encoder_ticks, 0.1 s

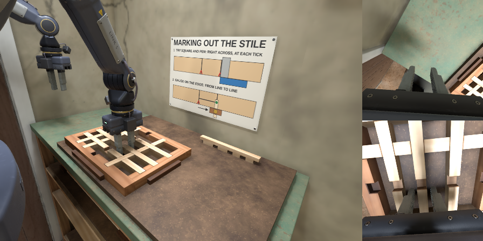R joints -30 46 -20 108 -10 33 -67, 432 -98 35, 1 0 -100, 100 0 1, 32. L joints 27 12 22 111 -29 60 -139, 391 299 175, 0 0 -100, 51 -86 0, 32. Torso joints 465. Base. Camera 148 -560 341, 72 60 -36, 65 -76 5
1704,2571,1821,3276,1939,2426,1291,32,2350,2185,2297,3306,1720,2726,462,32,465,0,0,2048

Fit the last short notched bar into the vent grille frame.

1702,2564,1821,3277,1939,2433,1292,32,2350,2184,2297,3306,1720,2725,462,32,465,0,0,2048
